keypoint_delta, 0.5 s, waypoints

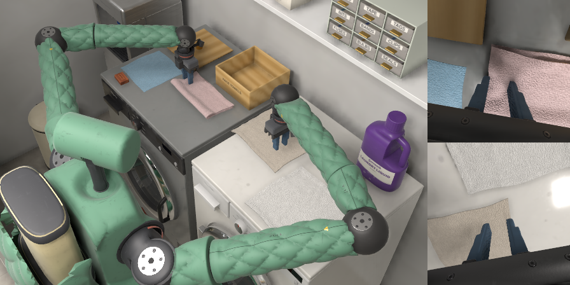R 198 1296 1186, 1 100 0, -82 0 -57, 27. L -136 1397 1652, 0 100 0, 56 0 -83, 31. Base. Camera 2265, -2 73 68, 100 2 0

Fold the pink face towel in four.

R500500500 L507502489493500510505500493 B500500500
